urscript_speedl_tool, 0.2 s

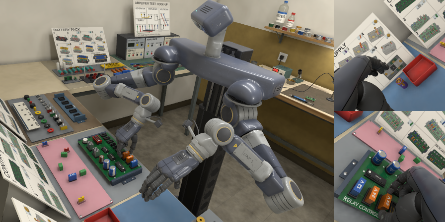R -78 689 844, 1 100 -2, -77 0 -63, 20, tips 15 23 124, 15 71 125, 7 44 63, -10 43 56, -22 41 51. L 60 550 531, -17 98 -9, 86 20 48, 96, tips 15 12 123, 21 -106 124, 4 -106 125, -13 -107 122, -28 -104 102. Base. Camera 741, 7 48 87, 99 -14 0

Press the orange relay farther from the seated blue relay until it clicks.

speedl(in_tool([0.000, -0.002, -0.017, 0.00, 0.00, 0.00]), a=5) # right
rq_move(194) # right
set_thumb([0.000, 0.000, 0.000]) # right
set_index([0.000, 0.005, 0.000]) # right
set_middle([0.000, 0.008, 0.014]) # right
set_ring([0.000, -0.002, 0.018]) # right
set_little([-0.005, 0.000, 0.015]) # right
speedl(in_tool([0.000, 0.000, 0.000, 0.00, 0.00, 0.00]), a=5) # left
rq_move(0) # left
set_thumb([0.000, 0.000, 0.000]) # left
set_index([0.000, 0.000, 0.000]) # left
set_middle([0.000, 0.000, 0.000]) # left
set_ring([0.000, 0.000, 0.000]) # left
set_little([0.000, 0.000, 0.000]) # left
set_base([0.000, 0.000, 0.00])
